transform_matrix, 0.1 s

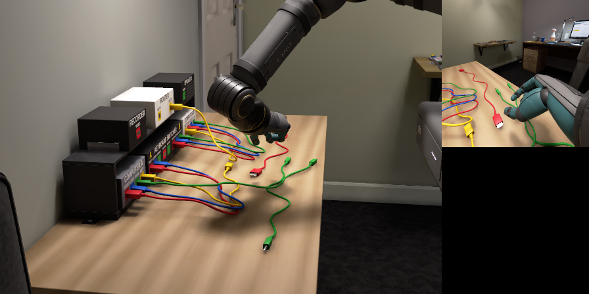R 455 -145 847, 30 -66 -69, -91 -42 2, 8, tips 12 25 104, 13 54 105, 6 36 62. Base. Camera 335 1009 1165, 17 -95 -28, -98 -17 -1
matrix: 0.303 -0.906 0.296 0.455 -0.621 -0.424 -0.660 -0.145 0.723 0.016 -0.691 0.847; gripper: 0.008; thumb: 0.012 0.025 0.104; index: 0.013 0.054 0.105; middle: 0.006 0.036 0.062
base: 0.000 0.000 0.000

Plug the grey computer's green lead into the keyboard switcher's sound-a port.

matrix: 0.171 -0.972 0.161 0.427 -0.674 -0.235 -0.700 -0.169 0.718 0.011 -0.696 0.846; index: 0.013 0.053 0.105; middle: 0.005 0.036 0.062
